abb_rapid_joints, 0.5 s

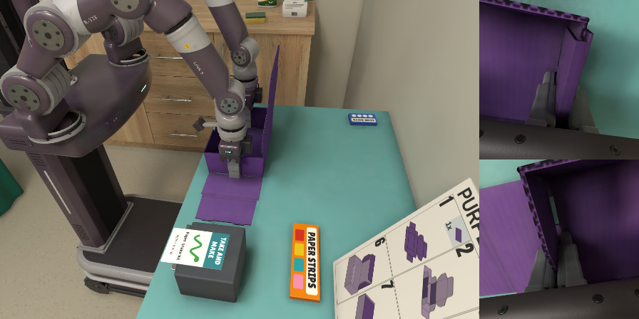R joints -11 40 16 95 0 28 10, 465 -113 15, 0 0 -100, -1 100 0, 6. L joints -12 40 12 101 0 27 13, 454 107 22, 1 0 -100, -3 100 0, 13. Torso joints 606. Base. Camera 630 -709 599, -19 73 -66, 98 21 -4
T_ROB_R: MoveAbsJ [-10.7,40.3,16.1,95.2,-0.2,28.4,10.0], vmax, fine, tool0;
T_ROB_R: g_MoveTo 6.4;
T_ROB_L: MoveAbsJ [-11.7,40.1,12.2,100.7,0.3,26.7,12.9], vmax, fine, tool0;
T_ROB_L: g_MoveTo 13.4;
Set_torso [605.7];
Set_base [0.0,0.0,0.0];

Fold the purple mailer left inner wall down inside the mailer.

T_ROB_R: MoveAbsJ [-10.7,41.1,16.5,95.0,-0.4,27.8,10.3], vmax, fine, tool0;
T_ROB_R: g_MoveTo 0.4;
T_ROB_L: MoveAbsJ [-11.7,42.4,12.9,99.5,0.6,25.3,12.7], vmax, fine, tool0;
T_ROB_L: g_MoveTo 8.9;
Set_torso [603.7];
Set_base [0.0,-0.1,0.0];
